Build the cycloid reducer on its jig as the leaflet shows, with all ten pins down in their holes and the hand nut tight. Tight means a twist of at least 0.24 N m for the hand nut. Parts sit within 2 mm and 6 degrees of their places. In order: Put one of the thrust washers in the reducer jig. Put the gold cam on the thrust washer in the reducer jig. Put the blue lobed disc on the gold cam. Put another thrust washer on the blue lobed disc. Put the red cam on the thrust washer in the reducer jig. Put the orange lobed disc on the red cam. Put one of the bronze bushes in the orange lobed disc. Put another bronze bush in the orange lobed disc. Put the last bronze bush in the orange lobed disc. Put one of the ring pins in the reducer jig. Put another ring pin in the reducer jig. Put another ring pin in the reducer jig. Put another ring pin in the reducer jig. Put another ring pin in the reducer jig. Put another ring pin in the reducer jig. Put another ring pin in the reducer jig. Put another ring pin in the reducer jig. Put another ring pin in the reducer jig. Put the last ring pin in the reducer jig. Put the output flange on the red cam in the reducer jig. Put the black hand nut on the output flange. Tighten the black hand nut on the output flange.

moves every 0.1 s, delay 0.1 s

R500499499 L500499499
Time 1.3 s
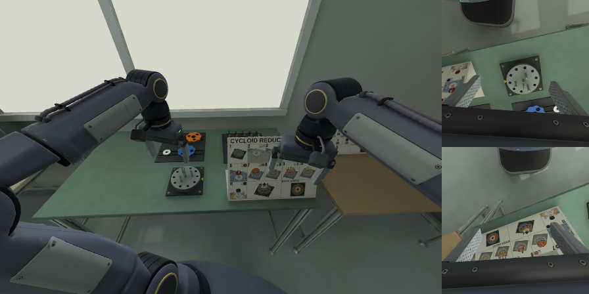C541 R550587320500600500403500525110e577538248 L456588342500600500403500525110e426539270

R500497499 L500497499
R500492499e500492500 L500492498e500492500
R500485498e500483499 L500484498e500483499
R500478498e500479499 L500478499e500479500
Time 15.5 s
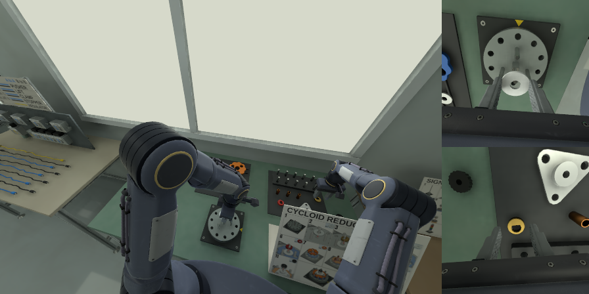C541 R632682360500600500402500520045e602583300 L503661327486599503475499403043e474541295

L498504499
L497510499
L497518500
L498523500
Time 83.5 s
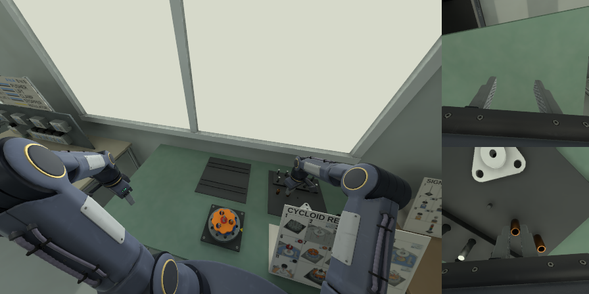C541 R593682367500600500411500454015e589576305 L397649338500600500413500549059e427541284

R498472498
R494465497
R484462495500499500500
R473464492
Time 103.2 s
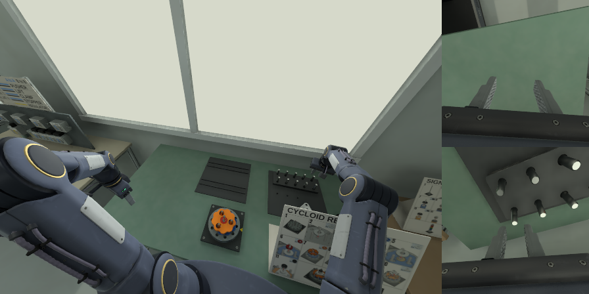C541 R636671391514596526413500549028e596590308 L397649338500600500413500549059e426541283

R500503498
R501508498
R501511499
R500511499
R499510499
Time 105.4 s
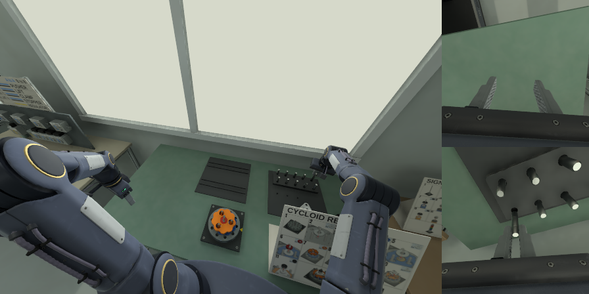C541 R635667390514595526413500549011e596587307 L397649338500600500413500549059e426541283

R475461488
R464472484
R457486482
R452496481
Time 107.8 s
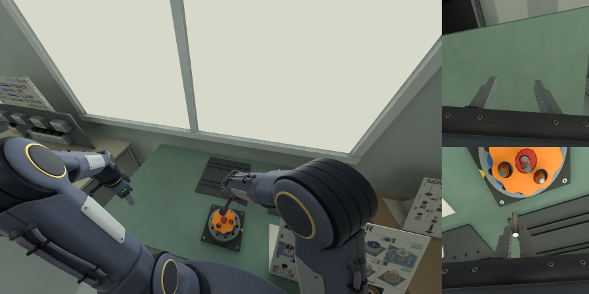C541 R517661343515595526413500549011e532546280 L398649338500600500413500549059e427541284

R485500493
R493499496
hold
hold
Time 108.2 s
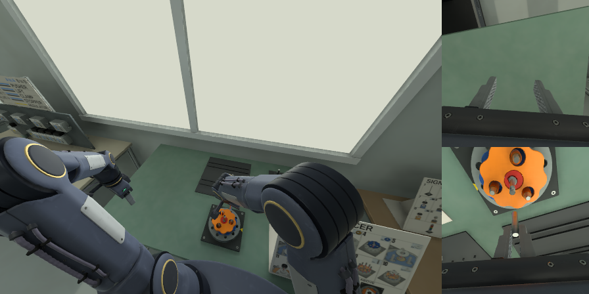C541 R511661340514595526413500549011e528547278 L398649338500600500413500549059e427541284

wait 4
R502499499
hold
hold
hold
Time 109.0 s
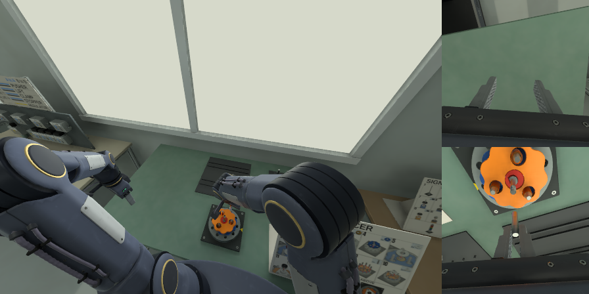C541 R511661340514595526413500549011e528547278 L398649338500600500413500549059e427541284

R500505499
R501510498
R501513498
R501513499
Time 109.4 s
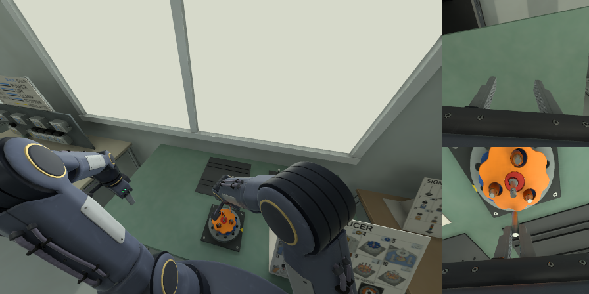C541 R511664340514595526413500549011e526548279 L398649338500600500413500549059e427541284

R501514499
R501514499
R500514499
R501512498
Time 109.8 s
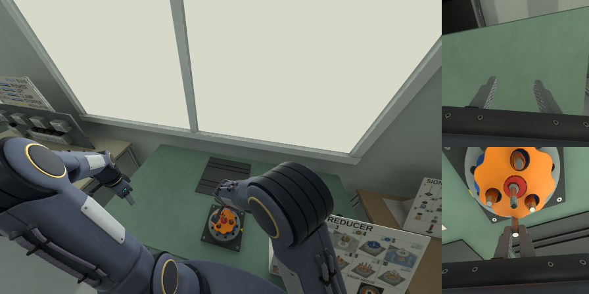C541 R511671340514595526413500549011e522552283 L398649338500600500413500549059e427541284

R501510498
R501506499
R500503499
hold
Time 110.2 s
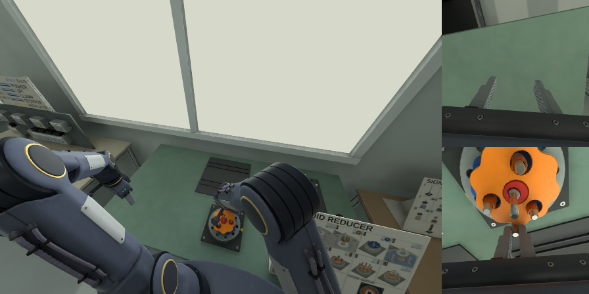C541 R511674340514595526413500549011e521553284 L398649338500600500413500549059e427541284

hold
R501501499500500500510
R501501499500500500509
hold
hold
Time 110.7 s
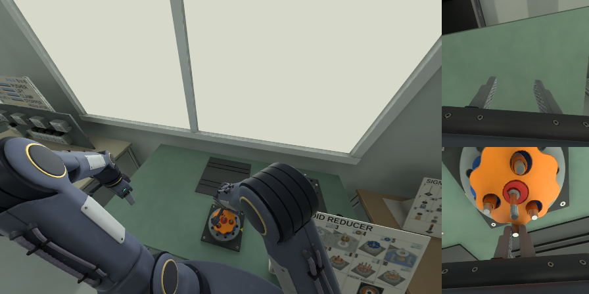C541 R511674340515595526413500549017e520554284 L398649338500600500413500549059e427541284

hold
hold
R500495498
R500488499
R504483500
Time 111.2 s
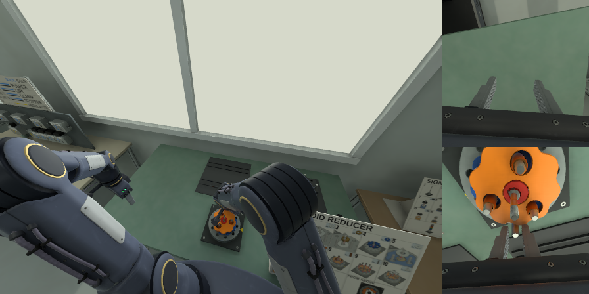C541 R511674340515595526413500549020e521553284 L398649338500600500413500549059e427541284

R509481503500501500500
R517485506500501500508
R524492510500501500500
R532498514500502500500
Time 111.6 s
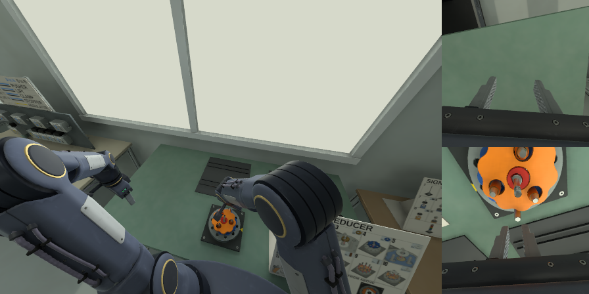C541 R515667342515595526413500550020e526550282 L398649338500600500413500549059e427541284

R540501518500502500500
R546501520500502500500
R549501521500502500500
R548501521500502500500
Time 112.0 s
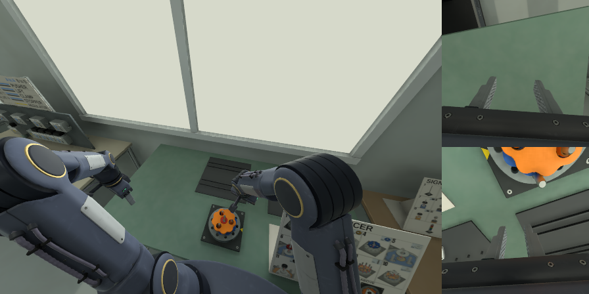C541 R531667350515596525415500552028e536550288 L398649338500600500413500549059e427541284

R549501522501502500500
R549501522501502500500
R550501522500503500500
R549501521500503500500
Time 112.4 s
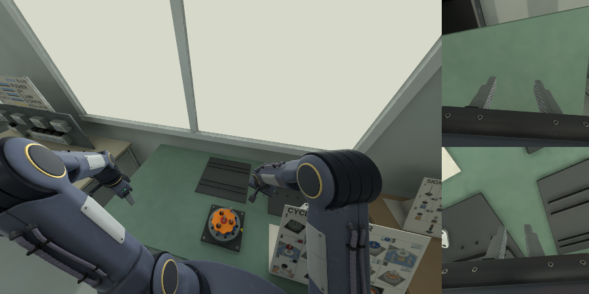C541 R555668361516596525417500555028e553554295 L397649338500600500413500549059e427541284

R549501521
R548501521501502500500
R549501522501503500500
R548502522500502500500
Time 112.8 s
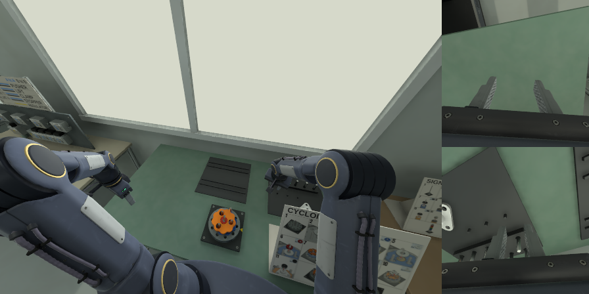C541 R573669370517596524418500558028e562558299 L397649338500600500413500549059e427541284

R548502521500502500500
R550501522501502500500
R549501521501502500500
R549501521500503500500
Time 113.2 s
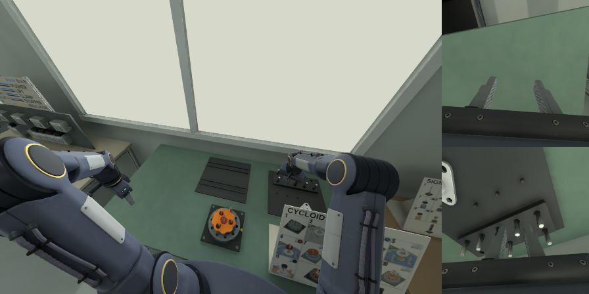C541 R594670380518596524420500560028e574566304 L397649338500600500413500549059e427541284

R548501521
R543501520501502500500
R539501517
R529500513501501499500
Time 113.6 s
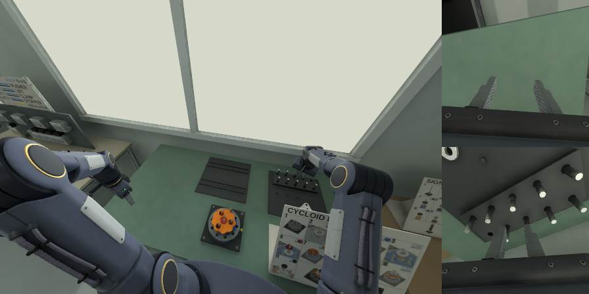C541 R615670389518596523423500563028e585578309 L397649338500600500413500549059e427541283

R520499508500501499500
R511499505
hold
hold
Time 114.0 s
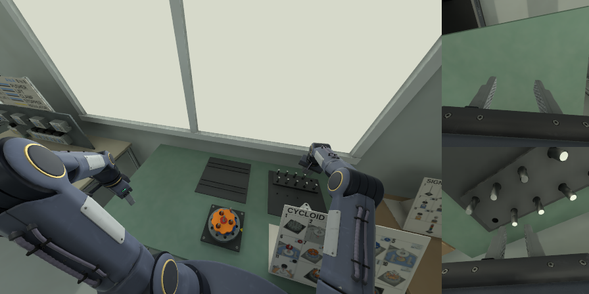C541 R624671394519596522423500564028e588587311 L397649338500600500413500549059e427541283

hold
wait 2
R499499499
hold
hold
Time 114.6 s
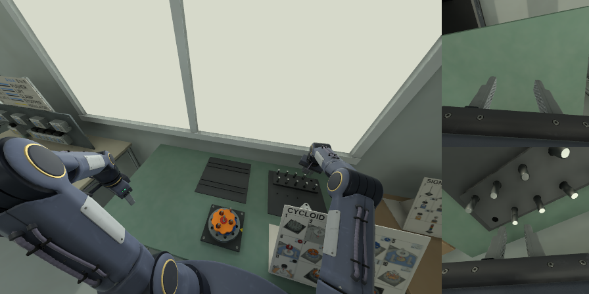C541 R624671394519596522423500564028e588587311 L397649338500600500413500549059e427541283

hold
R500504498
R501509498501501500500
R501512498
R500511499
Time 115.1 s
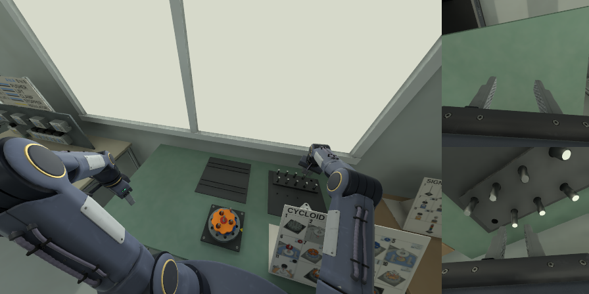C541 R624673394519595523424500565028e588588312 L397649338500600500413500549059e427541283

R500510499
R501508499
R500505499
hold
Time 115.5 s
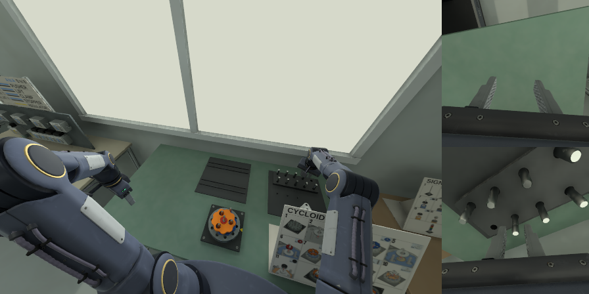C541 R625677394519595523424500565028e589590312 L397649338500600500413500549059e427541283

hold
R500499498500500500472
hold
hold
hold
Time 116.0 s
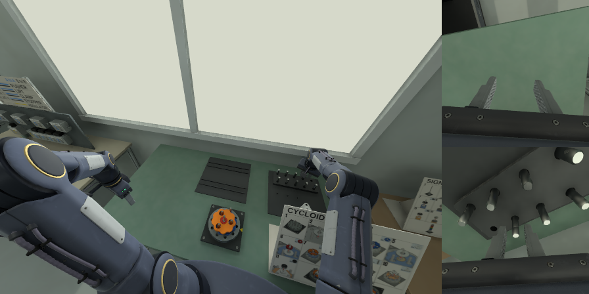C541 R624678394519595523424500565028e589590312 L397649338500600500413500549059e427541283

hold
R500499499
hold
hold
R500491499
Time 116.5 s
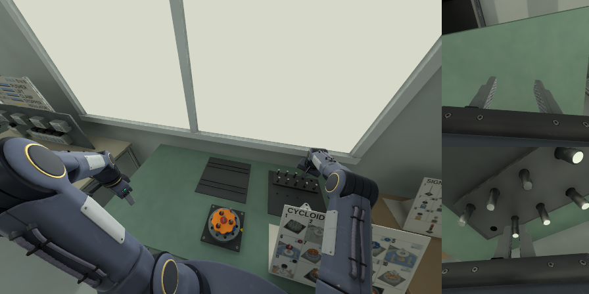C541 R624678394519595523424500565011e588590312 L397649338500600500413500549059e427541283

R500482499
R498471498
R495463496
R487460491
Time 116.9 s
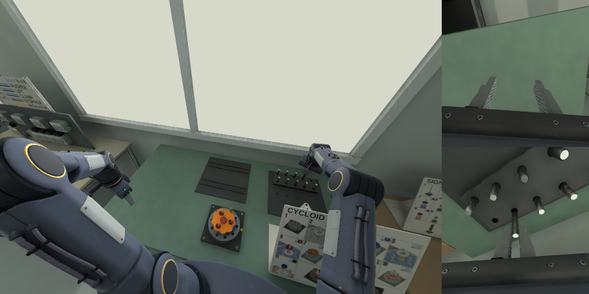C541 R624669393519595523424500565011e588586311 L397649338500600500413500549059e426541283

R477462485
R466474480
R458486476499501500500
R456496474e483472484
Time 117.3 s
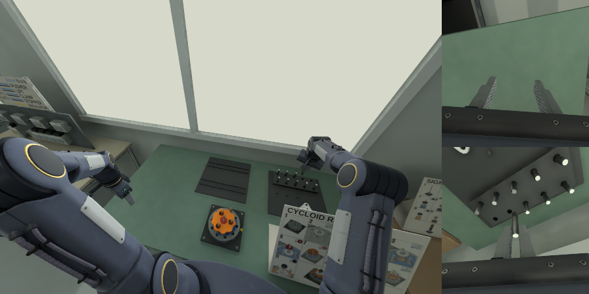C541 R610655385520595523424500565011e580567303 L397649338500600500413500549059e427541284

R454501473500501501500e482475484
R453503472500501501500e478477486
R453502472500501500500e476480487
R454502473
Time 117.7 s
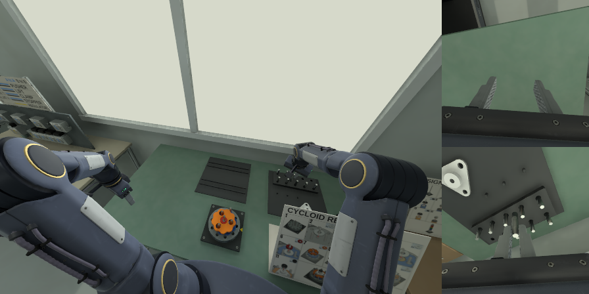C541 R592656375520595523425500566011e574559297 L397648338500600500413500549059e427541284

R453503473499501500500
R454502473
R453502472500501500500
R453502472
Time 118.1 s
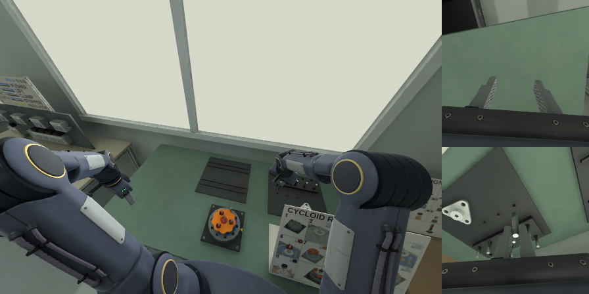C541 R572657364520595522426500567011e563551292 L397648338500600500413500549059e427541283

R454503473500501500500
R453503472
R453503472499501500500
R453503472
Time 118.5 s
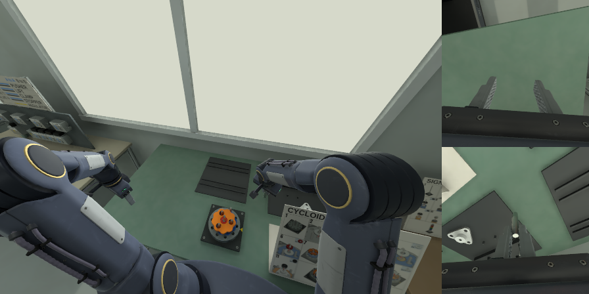C541 R551659352521595522427500568011e551547286 L397648338500600500413500549059e427541284

R453503472500501501500
R454502473500501501500
R456502474500501500500
R460502476500501500500
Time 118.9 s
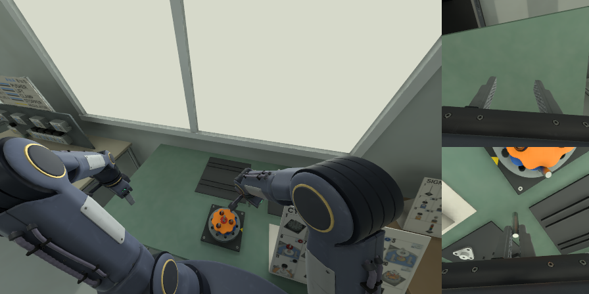C541 R531660341521595522428500569011e538545280 L397648338500600500413500549059e427541284

R466502480
R477501485
R486500490
R493500495
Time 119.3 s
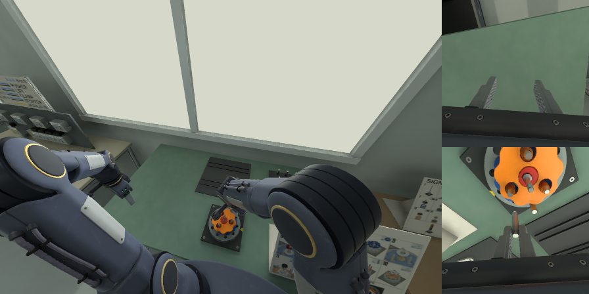C541 R518661334521595522428500570011e529545276 L398648338500600500413500549059e427541284

hold
hold
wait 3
R502499499
hold
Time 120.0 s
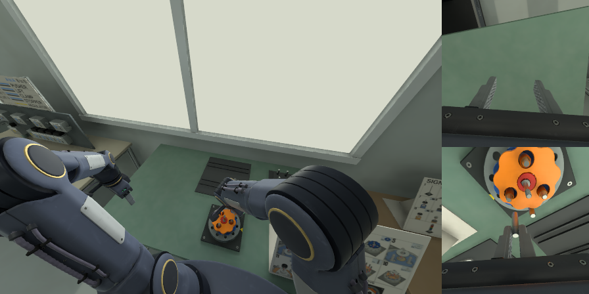C541 R517661333521595521428500570011e528545275 L398648338500600500413500549059e427541284

hold
hold
R501504498500501500500
R501510498
R501513499
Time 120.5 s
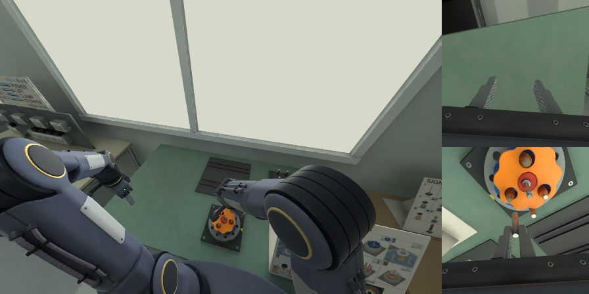C541 R517663333521595521429500570011e527546276 L398648338500600500413500549059e427541284

R501514499
R501514499
R501514499
R501513499
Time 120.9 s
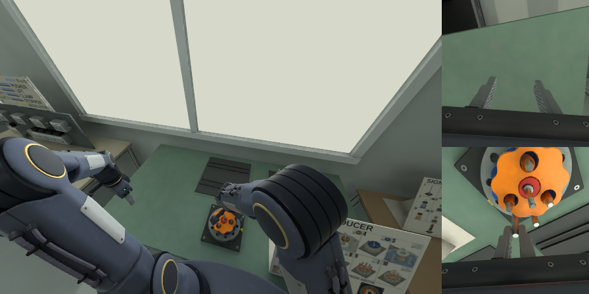C541 R517669333521595521429500570011e524549279 L398648338500600500413500549059e427541284

R501512498
R500510498
R500507499
hold
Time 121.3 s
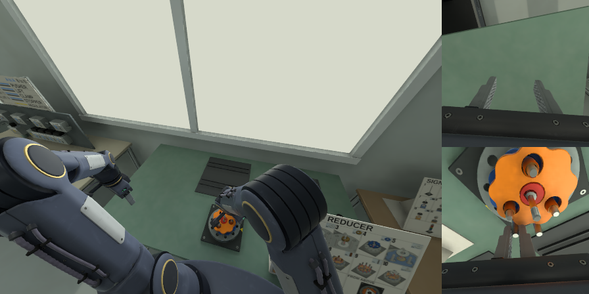C541 R517674333521595521429500570011e521552281 L398648338500600500413500549059e427541284

hold
R501501499500500500510
hold
hold
hold
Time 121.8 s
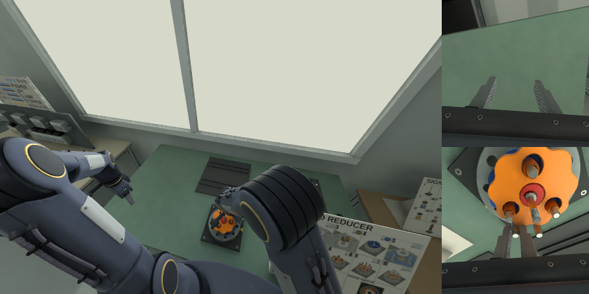C541 R517674333522595521429500570020e520552282 L398648338500600500413500549059e427541284

R500498499
R500491499
R501484499
R506481502
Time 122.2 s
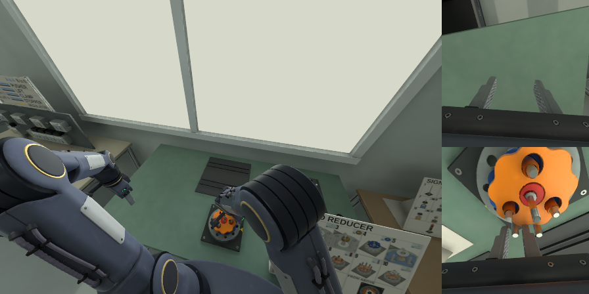C541 R517673333521595521429500570021e521551281 L398648338500600500413500549059e427541284

R512482506500499500507
R519488511
R526496515500499500500
R534500521500499500500
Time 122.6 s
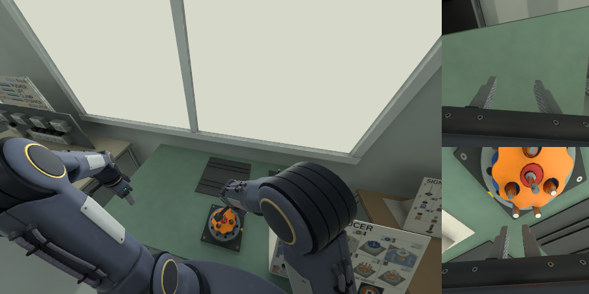C541 R522666336521595521428500570021e527548280 L398648338500600500413500549059e427541284

R540501526500498500500
R544502528e531505521
R545502528501498500500
R546501529501498500500
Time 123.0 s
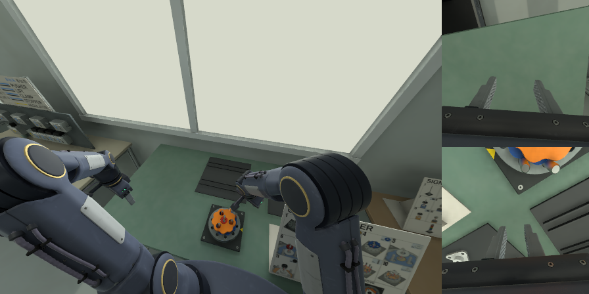C541 R538667347521595521427501568028e538549287 L398648338500600500413500549059e427541284

R546501529500498500500
R546501529500498500500
R546501529500498500500
R547501530501498500500
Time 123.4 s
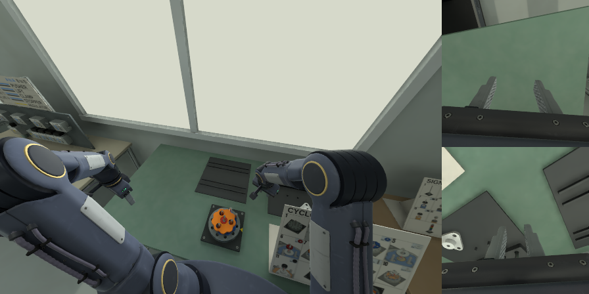C541 R557668360520596522425501566028e552553295 L397648338500600500413500549059e427541284

R546502529501498500500
R546502528501498500500
R545501529500498500500
R546501530500498500500
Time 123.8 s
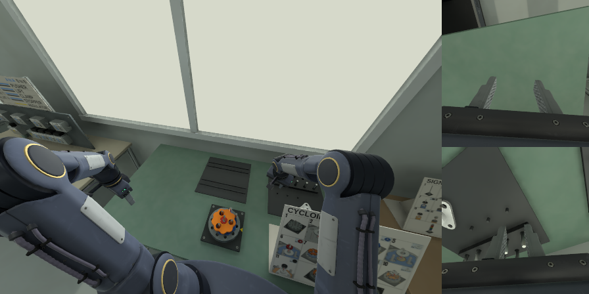C541 R577669373519595523423500563028e565560301 L397648338500600500413500549059e427541283

R546502529501497500500
R546502529
R543501527501498501500
R539501524
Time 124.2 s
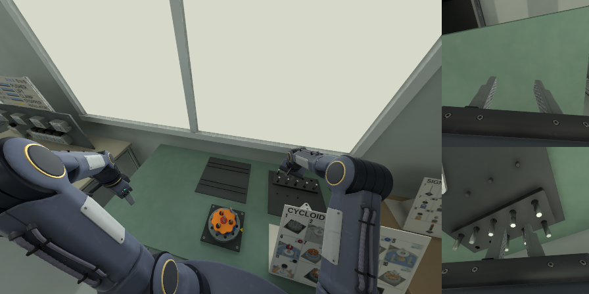C541 R597670386518596523421500561028e577571307 L397648338500600500413500549059e427541283

R532500520500499500500
R522500515
R515500509501499499500
R508499503
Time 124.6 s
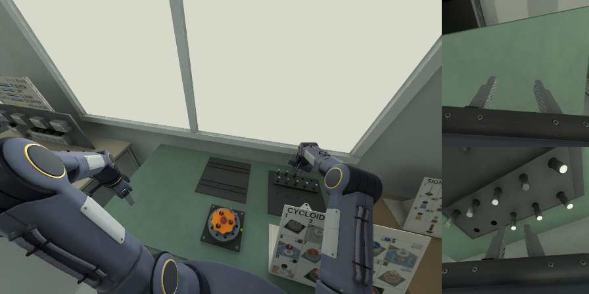C541 R611670396517596523419500559028e584583311 L397648338500600500413500549059e427541283

hold
R500499500
hold
hold
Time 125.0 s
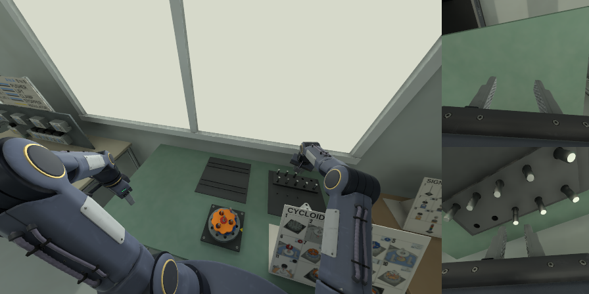C541 R613670397518595524419500559028e585585312 L397648338500600500413500549059e427541283

R500503498
R499508498500500501500
R500511499
R500511499
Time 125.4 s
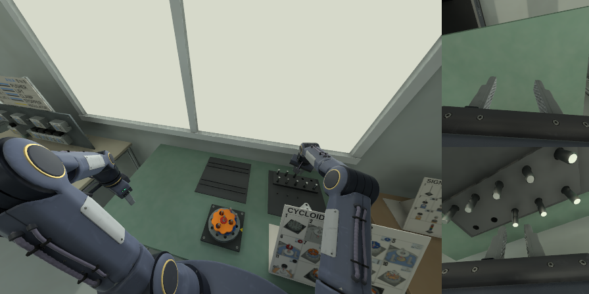C541 R612672397517596524419500559028e585586312 L397648338500600500413500549059e427541283

R500511499
R500508499
R501504499
hold
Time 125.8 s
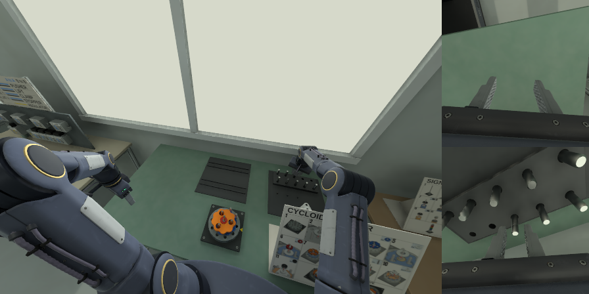C541 R612677397517596524419499559028e585588313 L397648338500600500413500549059e427541283

hold
R499499499500500500472
hold
hold
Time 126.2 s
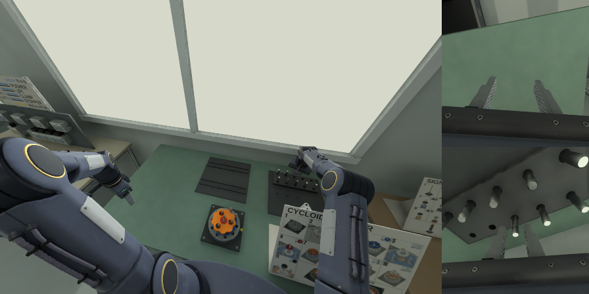C541 R612677397517596524419500559028e585589313 L397648338500600500413500549059e427541283

hold
hold
hold
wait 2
R501492498
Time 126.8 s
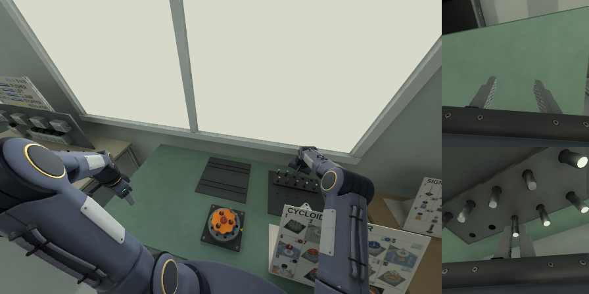C541 R612677397517596524419500559011e585589313 L397648338500600500413500549059e427541283

R500483498
R498471498
R495463497
R486460492
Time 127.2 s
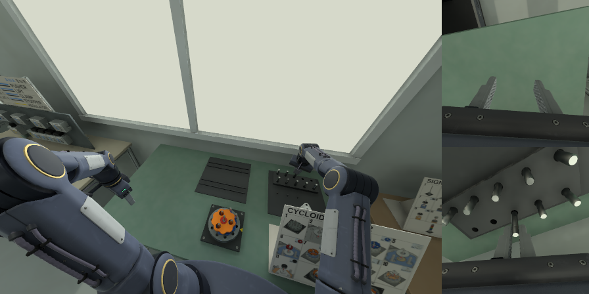C541 R612669397517596524419500559011e585582311 L397648338500600500413500549059e427541283

R476463487500499500500
R466473482
R458485479500499500500
R453495477500498500500
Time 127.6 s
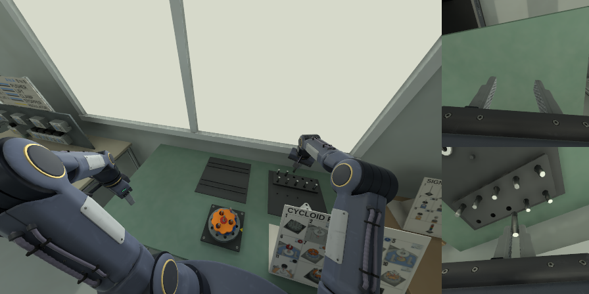C541 R602656392517595525419499558011e580571306 L397648338500600500413500549059e427541283

R453500477
R452503476499499500500e482482490
R451503476499499500500e481484490
R450502475500498500500
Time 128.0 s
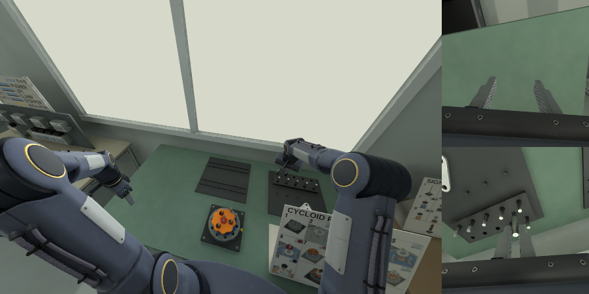C541 R582656383517595525417500556011e572560300 L397649338500600500413500549059e427541284

R453502476
R453502476500499501500
R453502476499499501500
R452502476499498500500
